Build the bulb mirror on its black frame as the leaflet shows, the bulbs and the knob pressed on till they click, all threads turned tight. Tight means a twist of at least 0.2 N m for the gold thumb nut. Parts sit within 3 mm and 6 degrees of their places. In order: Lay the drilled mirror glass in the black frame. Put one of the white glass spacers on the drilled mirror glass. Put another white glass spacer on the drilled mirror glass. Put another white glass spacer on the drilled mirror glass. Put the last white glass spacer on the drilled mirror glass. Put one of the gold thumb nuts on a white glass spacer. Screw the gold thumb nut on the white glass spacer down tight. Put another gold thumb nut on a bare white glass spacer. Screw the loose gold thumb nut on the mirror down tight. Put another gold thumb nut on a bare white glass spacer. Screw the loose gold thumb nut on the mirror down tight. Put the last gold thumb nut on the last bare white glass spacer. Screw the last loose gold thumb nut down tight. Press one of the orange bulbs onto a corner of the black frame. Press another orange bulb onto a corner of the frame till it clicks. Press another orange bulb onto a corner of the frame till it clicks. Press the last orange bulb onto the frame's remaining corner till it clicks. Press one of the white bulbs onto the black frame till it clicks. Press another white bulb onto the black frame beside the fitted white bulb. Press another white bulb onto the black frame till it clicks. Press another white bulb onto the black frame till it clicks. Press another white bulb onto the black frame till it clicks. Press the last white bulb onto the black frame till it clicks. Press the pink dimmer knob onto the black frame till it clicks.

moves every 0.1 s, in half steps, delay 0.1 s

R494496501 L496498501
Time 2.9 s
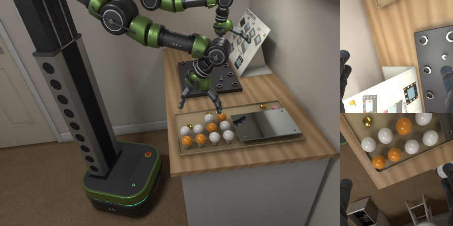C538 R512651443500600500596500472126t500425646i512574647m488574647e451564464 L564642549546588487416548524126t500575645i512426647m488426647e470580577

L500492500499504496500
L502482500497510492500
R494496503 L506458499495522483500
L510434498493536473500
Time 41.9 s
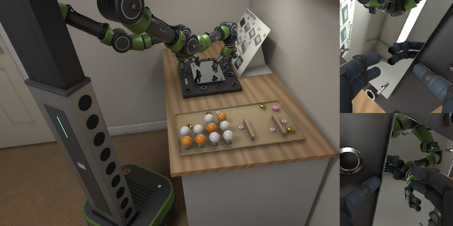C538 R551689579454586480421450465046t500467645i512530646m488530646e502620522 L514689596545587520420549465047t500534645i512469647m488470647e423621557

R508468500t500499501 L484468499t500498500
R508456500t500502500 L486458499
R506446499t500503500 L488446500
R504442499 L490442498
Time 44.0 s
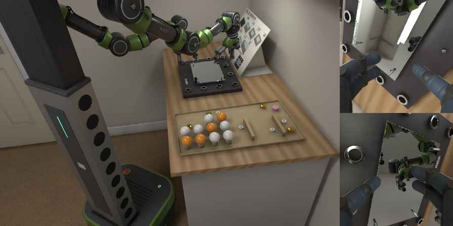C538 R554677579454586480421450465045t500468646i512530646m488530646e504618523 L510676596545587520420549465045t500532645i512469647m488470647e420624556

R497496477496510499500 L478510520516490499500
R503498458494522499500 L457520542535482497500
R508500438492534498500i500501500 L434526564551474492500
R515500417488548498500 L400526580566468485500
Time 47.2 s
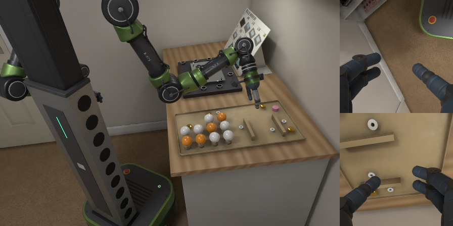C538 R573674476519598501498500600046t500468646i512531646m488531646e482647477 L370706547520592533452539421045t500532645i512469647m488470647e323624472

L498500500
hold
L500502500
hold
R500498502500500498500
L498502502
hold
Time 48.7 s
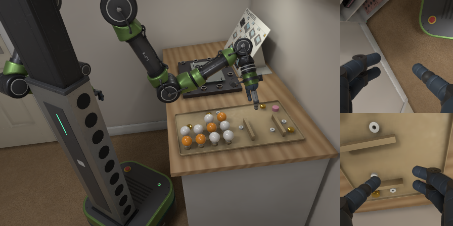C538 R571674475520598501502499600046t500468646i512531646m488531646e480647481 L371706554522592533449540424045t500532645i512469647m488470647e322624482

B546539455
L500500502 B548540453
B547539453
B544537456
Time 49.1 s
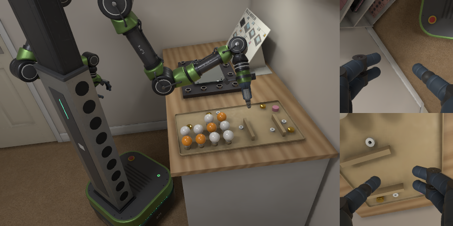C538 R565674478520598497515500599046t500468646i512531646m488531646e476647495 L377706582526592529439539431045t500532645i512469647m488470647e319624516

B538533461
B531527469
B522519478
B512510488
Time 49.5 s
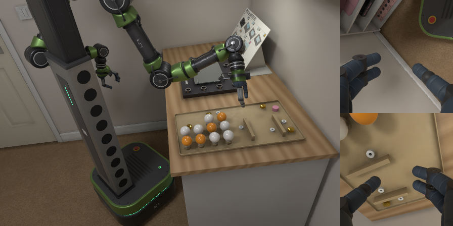C538 R561674481519598495527500596046t500468646i512531646m488531646e474647507 L386707606529592526432539438045t500532645i512469647m488470647e320624547

hold
hold
hold
hold
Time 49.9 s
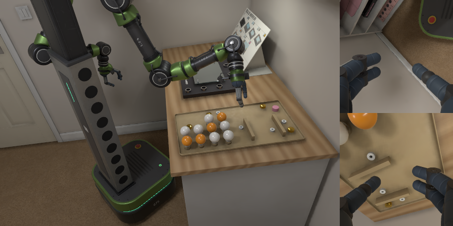C538 R560674480519598495529500596046t500468646i512531646m488531646e473647509 L388706609530592525430539440045t500532645i512469647m488470647e320624553

hold
hold
hold
hold
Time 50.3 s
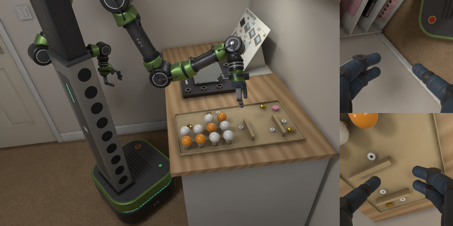C538 R560674481519598495529500596046t500468646i512531646m488531646e474647509 L388706610529592525430539440045t500532645i512469647m488470647e320624553

hold
R498480496500496502500t500509499i500492500m500492500
R497464492498492504500t500511499i500488500m500488500
R495464476499476510500t500502499i500499500m500499500
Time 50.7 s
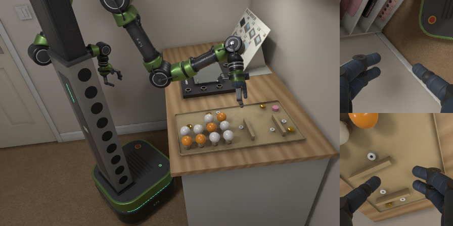C538 R560673480519598495528500596039t500472646i512528646m488528647e474647509 L388706609529592526430539440045t500532645i512469647m488470647e320624553

R491476457498458516500t500505499i500497499m500497499
R489492437498440522500t500501500i500499500m500499500
R488506427501430526500t500505499i500495499m500495499
R487532431501436524500t500507498i500493499m500493499
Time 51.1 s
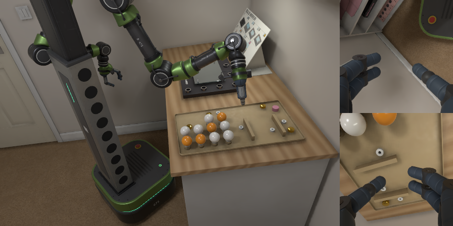C538 R559670475512599497510502599030t500477645i512524646m488524646e475647507 L388706609529592525430539440045t500532645i512469647m488470647e320624553

R488556443502448520500t500501501i500498501m500498501
R490576465501466512500t500500501i500500501m500500501
R494584483t500503500i500497500m500497500
R497582494t500501500i500499500m500499500
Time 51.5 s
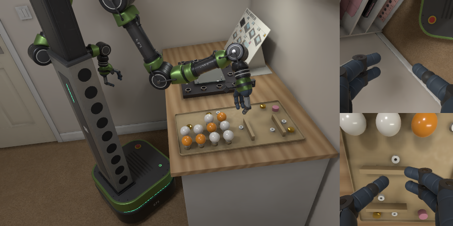C538 R558677465500600501479500598023t500480645i512520646m488520647e474647504 L388706609529592526430539440045t500532645i512469647m488470647e320624553

R498574498t500505499i500495499m500495499
R498552500t500498501i500501500m500501500
hold
hold
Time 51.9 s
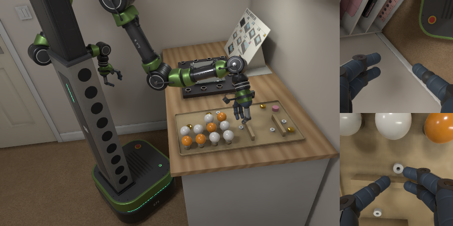C538 R557689465500600501476499597017t500483644i512517646m488517646e472648505 L388706609529592526430539440045t500532645i512469647m488470647e320624553

hold
hold
hold
R500518502498498500500
R500538504
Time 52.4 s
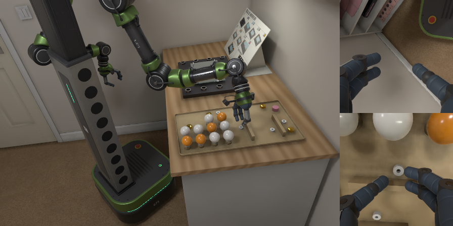C538 R557690465500600500476500597022t500480645i512519646m488520646e471648505 L388706609529592526430539440045t500532645i512469647m488470647e320624553

R500548504
R500546504
R498532502
hold
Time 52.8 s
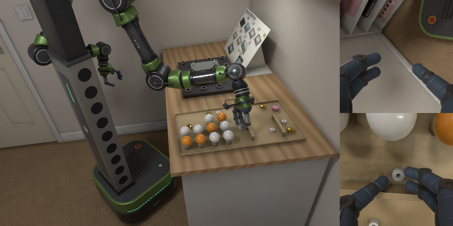C538 R558697465500600500476500597022t500480645i512519646m488520646e471648505 L388706609529592526430539440045t500532645i512469647m488470647e320624553

hold
Rt500504500i500497500m500496500
Ri500496500
Rt500505500m500496500
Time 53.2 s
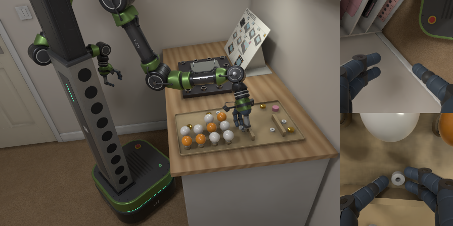C538 R558699465500600500475500597022t500480645i512519646m488519646e470648505 L388706609529592526430539440045t500532645i512469647m488470647e320624553

Rt500505500i500496500m500496500
Rt500505500i500496500m500496500
Rt500506499i500496500m500496500
Rt500506499i500496500m500495500
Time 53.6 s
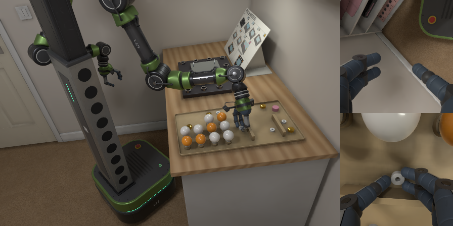C538 R558698465500600499475501597013t500484646i512514646m488514646e470648505 L388706609529592526430539440045t500532645i512469647m488470647e320624553

Rt500501499i500501500m500498500
Rt500504498i500498499m500498499
hold
Rt500505499i500497499
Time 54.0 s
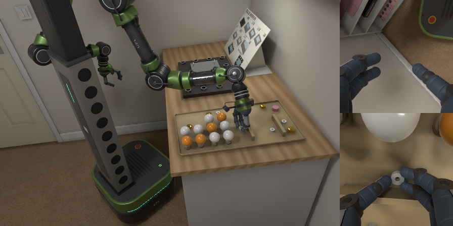C538 R558699465500600499475501597011t500485646i512514646m488512647e470648505 L388706609529592526430539440045t500532645i512469647m488470647e320624553

hold
hold
R498500502
R498498502
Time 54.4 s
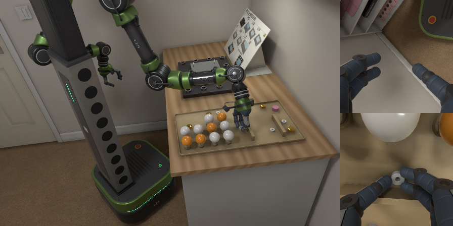C538 R558699465500600499475501597011t500485646i512514646m488513646e470648505 L388706609529592526430539440045t500532645i512469647m488470647e320624553

hold
hold
hold
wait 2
R500470500
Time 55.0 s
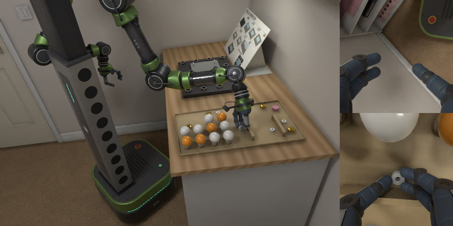C538 R557698465500600500475500597011t500486646i512514646m488513646e470648505 L388706609529592526430539440045t500532645i512469647m488470647e320624553

R498440502
R497410508500498500500
R492398523500494500500
R482406558500484500500
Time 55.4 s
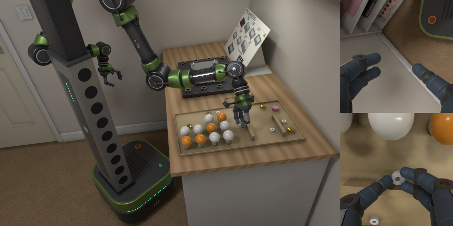C538 R557690466500600500475500597010t500486646i512514646m488513646e471648505 L388706609529592526430539440045t500532645i512469647m488470647e320624553

R472424596500474500500
R461450627500466500500
R455470648502460500500
R451486658502458500500
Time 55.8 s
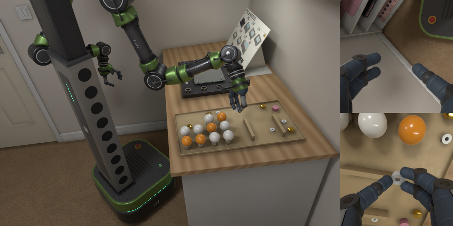C538 R553678480500600499462501593010t500486646i512514646m488513646e464650510 L388706609529592526430539440045t500532645i512469647m488470647e320624553

R447494665502456502500
R447498667500454502500
R447500667500454502500
R449500666502454500500
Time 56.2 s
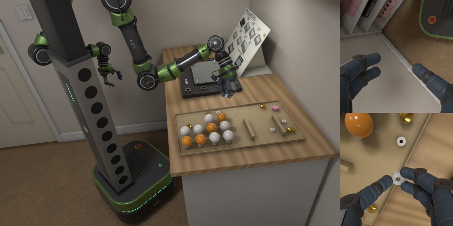C538 R547677502500600499444501583010t500486646i512514646m488513646e456651513 L388706609529592526430539440045t500532645i512469647m488470647e320624553

R449500666502454500500
R450500668502454502500
R448502669502454502500
R448502669502454502500
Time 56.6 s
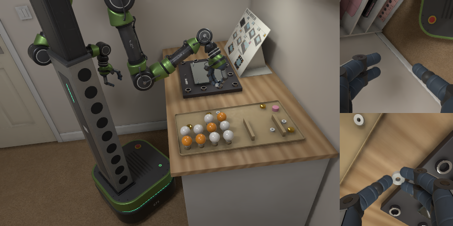C538 R538677532500600499423501564010t500486646i512514646m488513646e449652515 L388706609529592526430539440045t500532645i512469647m488470647e320624553

R450502668502454502500
R450500668502454502500
R450500668502454500500
R450500668502454500500
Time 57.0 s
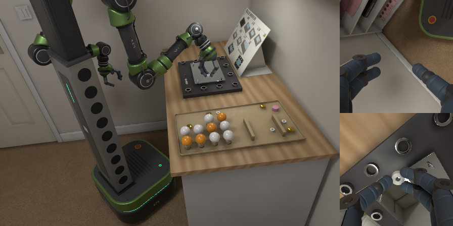C538 R530677558500600499410501543010t500486646i512514646m488513646e451652518 L388706609529592526430539440045t500532645i512469647m488470647e320624553

R450500670502454500500
R448500671502454502500
R450500668502454502500
R451502664502456502500
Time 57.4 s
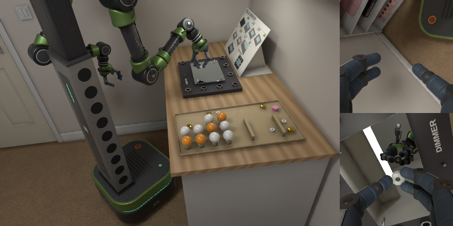C538 R523677581501600499403501522010t500486646i512514646m488513646e454651524 L388706610529592526430539440045t500532645i512469647m488470647e320624553

R454504656502458502500
R461512629502466502500
R470520596502474500500
R482518556
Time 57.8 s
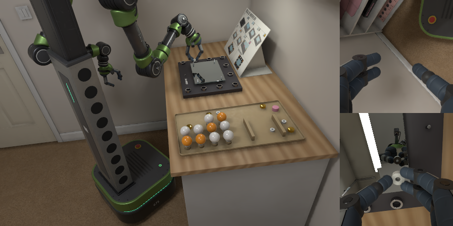C538 R516678605500600499400500500010t500486646i512514646m488513646e457649535 L388706610529592525430539440045t500532645i512469647m488470647e320624553

R491512527502492500500
hold
hold
R500500500502500500500
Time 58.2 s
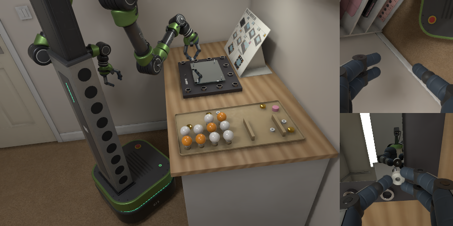C538 R514680612500600499400500493010t500486646i512514646m488513646e458648538 L388706610529592525430539440045t500532645i512469647m488470647e320624553

hold
hold
R502502500
R502508500
R504512500
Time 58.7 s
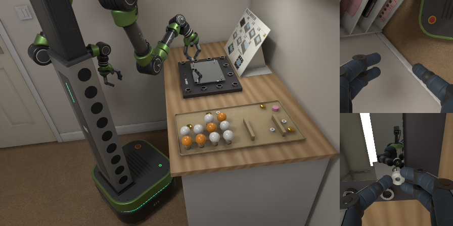C538 R514681613500600500400500493010t500486646i512514646m488513646e458648538 L388706610530592525430539440045t500532645i512469647m488470647e320624553

R504512502502500500500
R506512501
R506514501
R504514500
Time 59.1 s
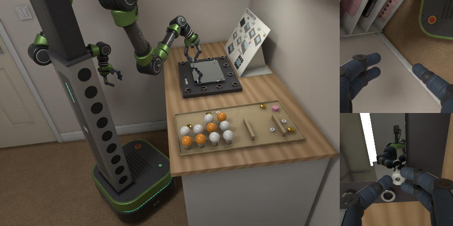C538 R515683613500600500400500493010t500486646i512514646m488513646e458648538 L388706610530592525430539440045t500532645i512469647m488470647e320624553

R502514500
R500514498
R500514498
R498516498
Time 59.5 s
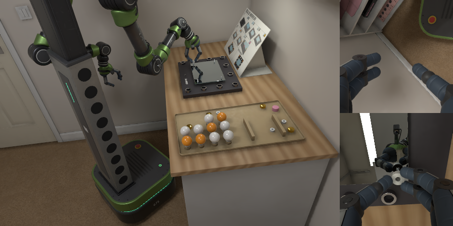C538 R516686613500600500400500493010t500486646i512514646m488513646e458648537 L388706610529592525430539440045t500532645i512469647m488470647e320624553

R498516500
R498516500
R500512498
R500508498
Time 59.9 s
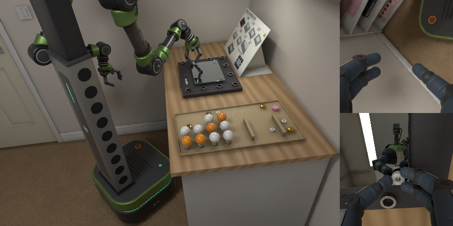C538 R515688613500600501400500493010t500486646i512514646m488513646e457648537 L388706610530592525430539440045t500532645i512469647m488470647e320624553

hold
hold
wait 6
R500500498t500502499i500498499
Rt500501500i500499500m500499500
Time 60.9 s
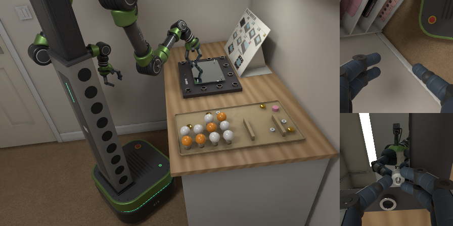C538 R515689613500600501400500493010t500486646i512514646m488513646e457648537 L388706610530592525430539440045t500532645i512469647m488470647e320624553

Rt500499500i500501500m500501500
Rt500497500i500503500m500503500
Rt500496500i500504500m500504500
Rt500492500i500507500m500507500
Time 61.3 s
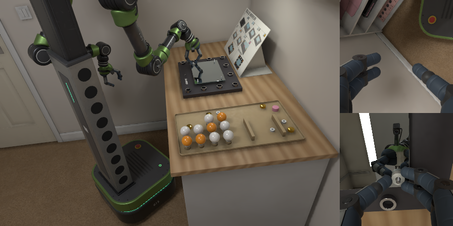C538 R515689613500600501400500493013t500485646i512515647m488514647e457648537 L388706610530592525430539440045t500532645i512469647m488470647e320624553

R500498498t500491500m500507500
Rt500491500
hold
Rt500500499
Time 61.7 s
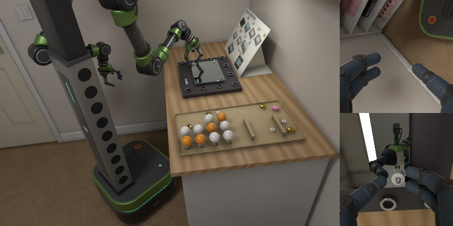C538 R516689613500600501400500493030t500475646i512522647m488521647e457648537 L388706610530592525430539440045t500532645i512469647m488470647e320624553

R502490496t500502500
R505470489500502500500
R515456468500508502500t500505500i500497500m500497500
R533456430500518502500t500503499i500497499m500497499
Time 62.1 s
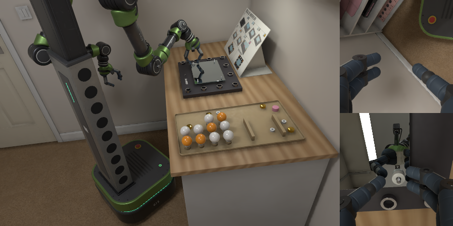C538 R516687612500600501400500493029t500476646i512522647m488522647e457648537 L388706610530592525430539440045t500532645i512469647m488470647e320624553

R551468392500528500500t500502500i500498500m500498500
R564482360500534500500t500503499i500498499m500498499
R572492343500540500500t500501500i500499500m500499500
R575498335498542500500t500502500i500498500m500498500
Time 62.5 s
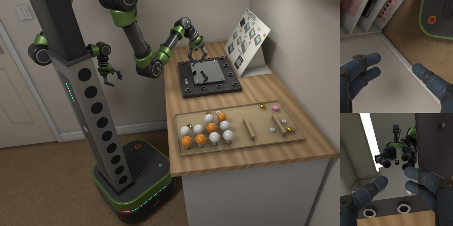C538 R523682599500600501400500505024t500479645i512520646m488520646e457649531 L388706610530592525430539440045t500532645i512469647m488470647e320624553

R577500333498542500500t500500501i500500501m500500501
R579500333498542500500
R579500333498544500500
R578500331498544500500
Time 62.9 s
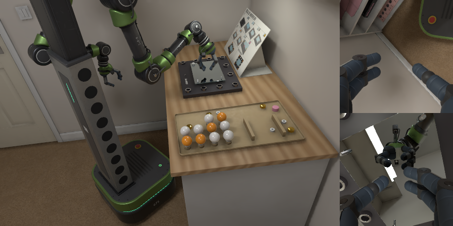C538 R535682573499600501404499528022t500480646i512519647m488519647e456651523 L388706610530592525430539440045t500532645i512469647m488470647e320624553

R576500331498544498500
R576500331498544498500
R578500331498544498500
R578500331498542498500
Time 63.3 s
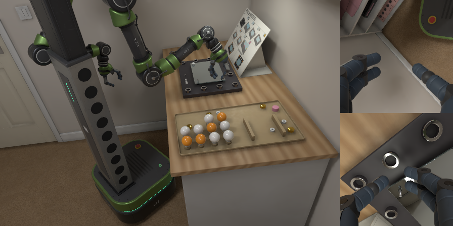C538 R549682544499600501415499552022t500480646i512519647m488519647e459651519 L388706609530592525430539440045t500532645i512469647m488470647e320624553

R580500330498542500500
R579500333498542500500
R579500333498544500500
R579500333498544498500
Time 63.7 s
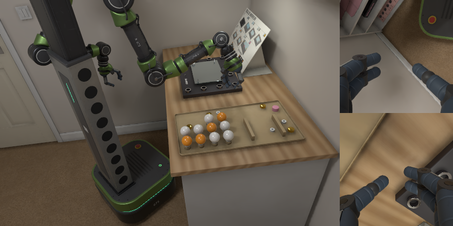C538 R561682518499600501429498570022t500480646i512519647m488519647e469649516 L388706609530592525430539440045t500532645i512469647m488470647e320624553

R580500330498544498500
R580500330498544498500
R578500331498544500500
R579500333498542500500
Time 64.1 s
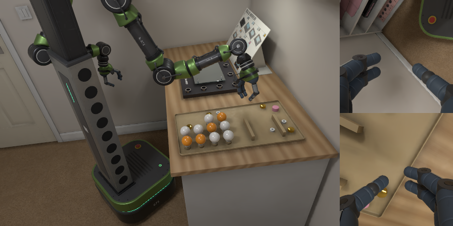C538 R572682495499600502445498583022t500480646i512519647m488519647e479646511 L388706609530592525430539440045t500532645i512469647m488470647e320624553

R575506339498540498500
R570516350498538498500
R559530373498532498500
R544542407498524498500
